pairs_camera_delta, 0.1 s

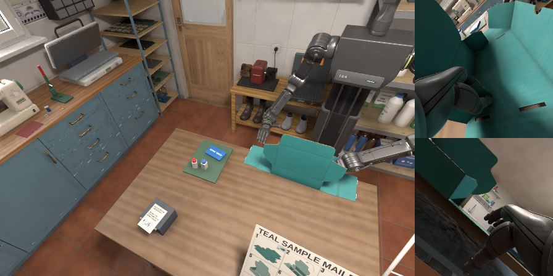R 343 29 1311, -26 97 1, -30 -7 -95, 81, tips 13 -11 103, 18 89 104, 4 90 105, -11 90 102, -24 88 86. L 546 203 1091, 3 66 75, 99 10 -13, 0, tips 15 -36 102, 14 -46 104, 4 -45 104, -10 -42 101, -23 -43 91. Base. Camera 1832, -9 -69 -71

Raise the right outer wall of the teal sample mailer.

R: position x=+8 y=+28 z=+36 rotation rx=-6.4 ry=+0.9 rz=+2.7 thumb thumb_x=+0 thumb_y=+0 thumb_z=+0 index index_x=+0 index_y=+0 index_z=+0 middle middle_x=+0 middle_y=+0 middle_z=+0 ring ring_x=+0 ring_y=-1 ring_z=+0 little little_x=+0 little_y=+0 little_z=+0 | L: position x=+4 y=+6 z=+9 rotation rx=+0.2 ry=+0.5 rz=-0.6 thumb thumb_x=+3 thumb_y=-25 thumb_z=-15 index index_x=+3 index_y=+16 index_z=-7 middle middle_x=+0 middle_y=+6 middle_z=-2 ring ring_x=+1 ring_y=+2 ring_z=-1 little little_x=+0 little_y=+0 little_z=+0 | base forward=+0 left=+0 turn_left=+0.0
